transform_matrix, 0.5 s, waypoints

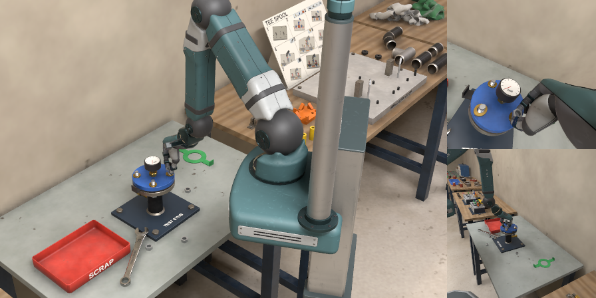R 419 -241 172, 12 11 -99, 65 -76 0, 6, tips 15 32 124, 16 61 125, 7 45 63. Base. Camera -112 1333 1333, 19 -81 -55, -97 -23 0
matrix: 0.746 0.654 0.124 0.419 0.645 -0.757 0.106 -0.241 0.163 0.001 -0.987 0.172; gripper: 0.006; thumb: 0.015 0.032 0.124; index: 0.016 0.061 0.125; middle: 0.007 0.045 0.063
base: 0.000 0.000 0.000

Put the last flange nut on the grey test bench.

matrix: 0.845 0.502 0.183 0.368 0.493 -0.865 0.097 -0.268 0.207 0.008 -0.978 0.186; gripper: 0.000; thumb: 0.017 0.044 0.120; index: 0.018 0.048 0.121
